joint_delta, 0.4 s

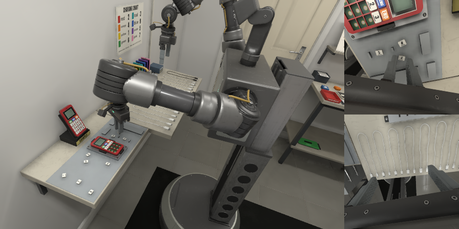R joints 162 12 -147 120 -30 47 -173, 422 -178 277, 0 0 -100, 0 -100 0, 110. L joints 105 20 -114 101 -69 11 46, 522 160 30, 0 0 -100, 82 -57 0, 20. Torso joints 673. Base. Camera 208 790 645, 10 -80 -59, -97 -22 14

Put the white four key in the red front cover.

L497500499499502497498500 B500500500
